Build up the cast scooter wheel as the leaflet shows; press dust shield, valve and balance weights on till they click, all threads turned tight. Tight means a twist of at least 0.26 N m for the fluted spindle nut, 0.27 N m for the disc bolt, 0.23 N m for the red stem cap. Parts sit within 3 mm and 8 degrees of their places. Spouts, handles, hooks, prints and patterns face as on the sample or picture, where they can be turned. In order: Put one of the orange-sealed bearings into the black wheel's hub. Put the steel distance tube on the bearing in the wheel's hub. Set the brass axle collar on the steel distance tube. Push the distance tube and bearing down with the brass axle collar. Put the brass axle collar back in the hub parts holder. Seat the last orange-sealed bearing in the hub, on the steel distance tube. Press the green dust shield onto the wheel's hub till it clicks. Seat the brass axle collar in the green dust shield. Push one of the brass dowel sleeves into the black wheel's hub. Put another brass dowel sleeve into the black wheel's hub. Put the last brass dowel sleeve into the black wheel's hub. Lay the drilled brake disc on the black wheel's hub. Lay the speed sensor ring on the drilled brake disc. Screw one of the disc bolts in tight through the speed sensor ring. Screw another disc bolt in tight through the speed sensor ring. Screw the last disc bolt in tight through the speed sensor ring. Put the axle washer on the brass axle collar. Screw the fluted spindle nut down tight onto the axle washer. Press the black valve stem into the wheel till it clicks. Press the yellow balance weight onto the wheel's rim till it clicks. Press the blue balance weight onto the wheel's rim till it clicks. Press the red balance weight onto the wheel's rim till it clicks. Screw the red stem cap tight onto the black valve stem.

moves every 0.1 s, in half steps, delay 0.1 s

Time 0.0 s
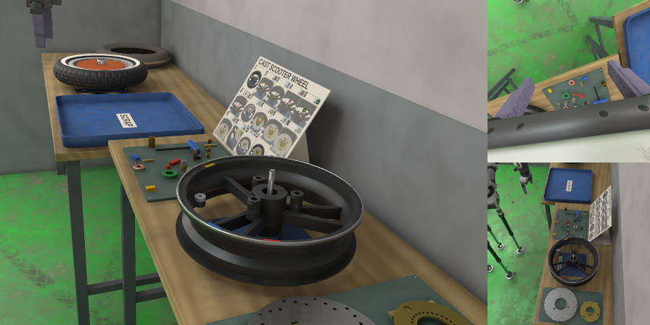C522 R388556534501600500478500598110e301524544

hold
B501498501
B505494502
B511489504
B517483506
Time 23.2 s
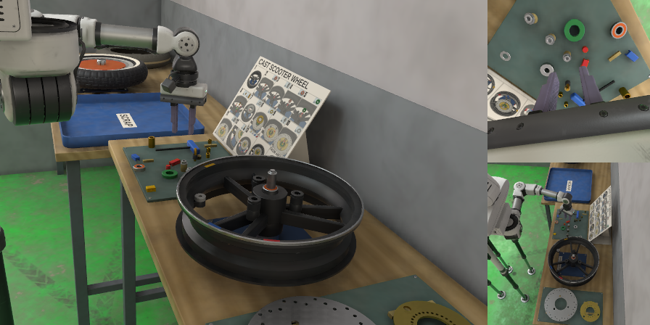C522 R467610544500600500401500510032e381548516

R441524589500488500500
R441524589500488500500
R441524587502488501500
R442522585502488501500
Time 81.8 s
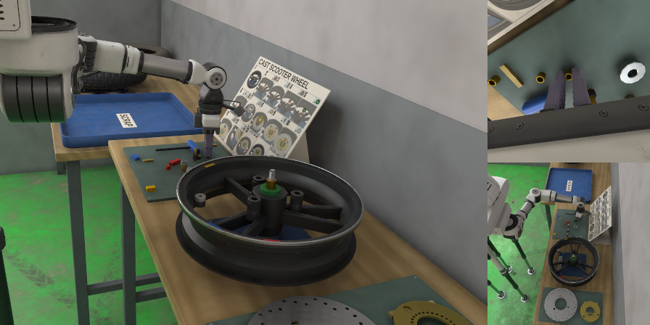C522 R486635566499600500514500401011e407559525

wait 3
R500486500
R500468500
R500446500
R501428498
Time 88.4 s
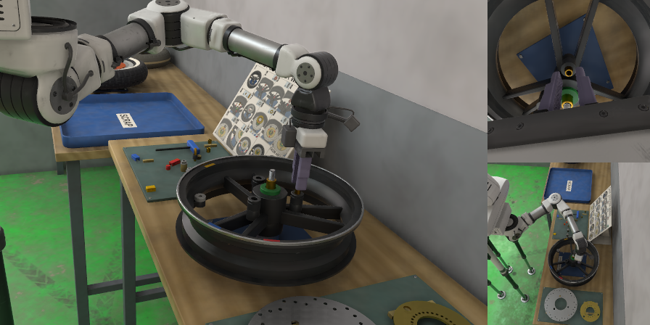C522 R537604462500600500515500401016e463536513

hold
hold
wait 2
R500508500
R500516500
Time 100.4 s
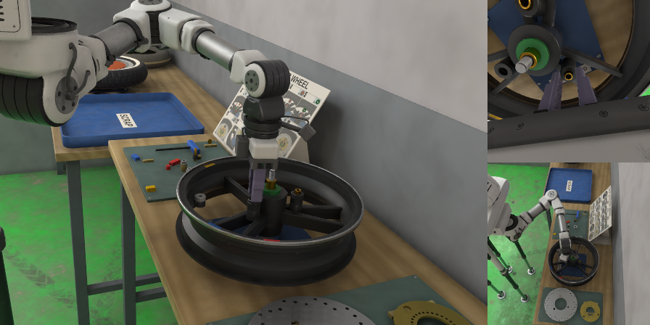C522 R515605452501600500514500401022e453536517

R499440502
R499432508499502502500
R497434520499506502503
R488466553500512500500
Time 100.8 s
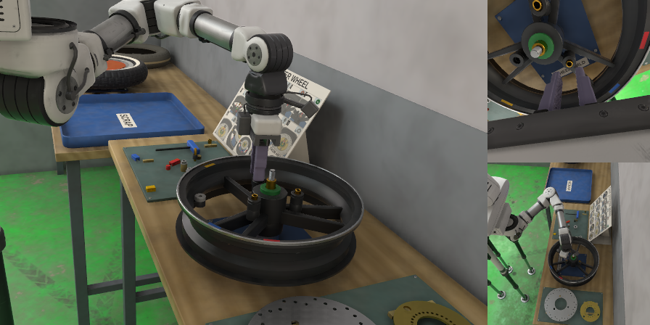C522 R515592453501600500513500401022e449529517

R483504585500520500500
R481522600500524500500
R481524602500524500500
R481524600500524500500
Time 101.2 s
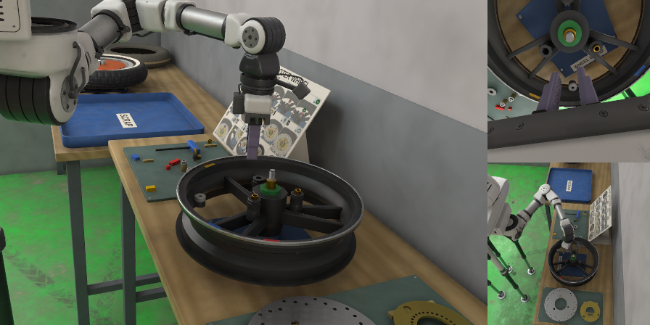C522 R511592472501600500498500400025e433535522

R481524600500526500500
R481524602502526501500
R479522599502524501500
R481522600500524500500
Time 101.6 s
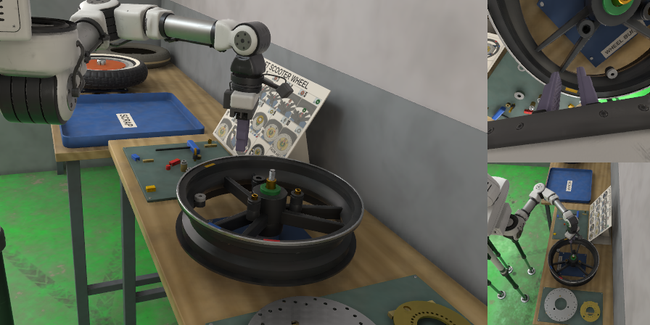C522 R507598494500600500479500402025e420541525

R481522600500524500500
R481524600500524500500
R481524602502526501500
R481522602503526499500
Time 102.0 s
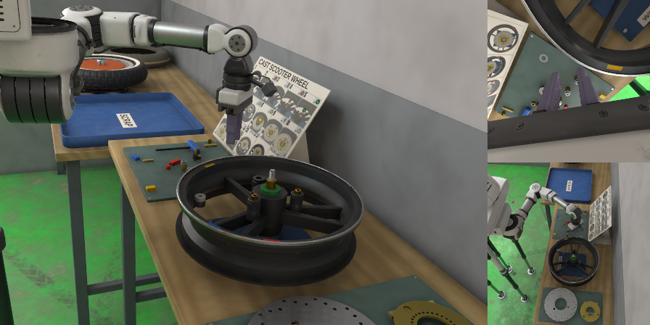C522 R502603516500600499462499408025e411546525

R481522600501524498500e477524500
R481522600500524500500e485526501
R481522600502526501500
R481524600502524501500
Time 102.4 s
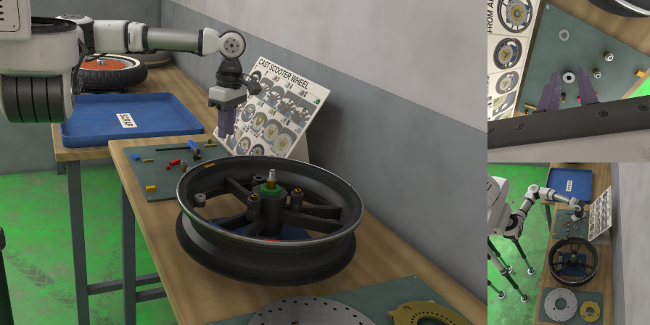C522 R498607535500600500447500415025e408550525

R481524602500524500500
R482522602500526500500
R483522601503526499500
R483522601503524499500
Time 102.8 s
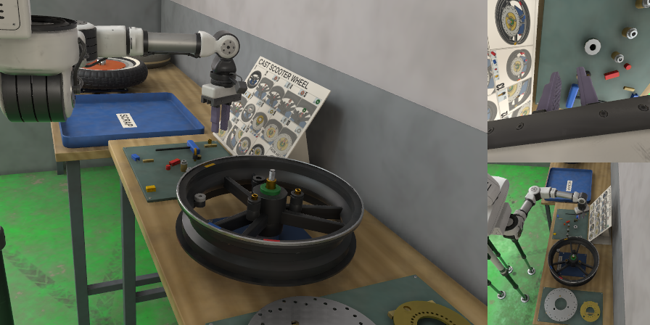C522 R493613561500600499430499428025e410554525

R481522602502524501500
R483522601500524500500
R484524599501524498500
R485534584503522499500
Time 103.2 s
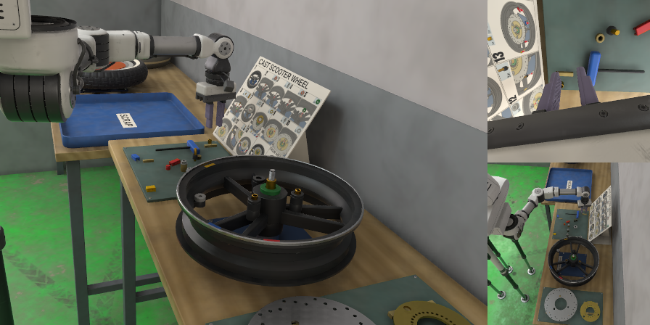C522 R488618582500600499419499442025e420557526

R490544565502516501500
R497542537502510501500
R501534513
R501516503
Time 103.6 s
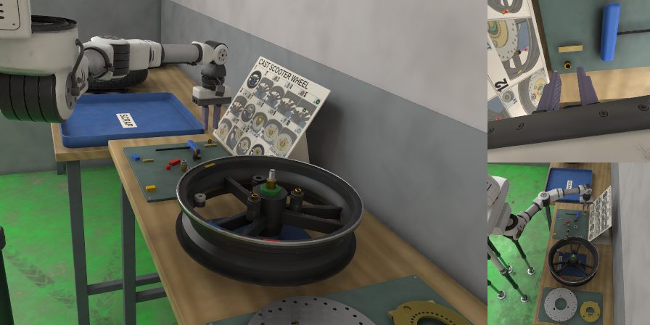C522 R486627594499600499413499451025e428561525

hold
hold
hold
R502508501
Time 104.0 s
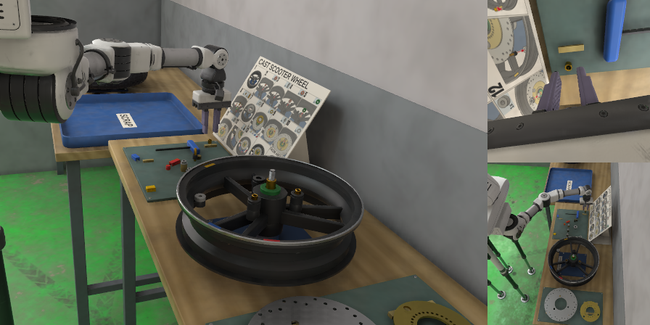C522 R486628594499600500413499451025e428562525

R501518498
R501528498
R501530498
R503524499
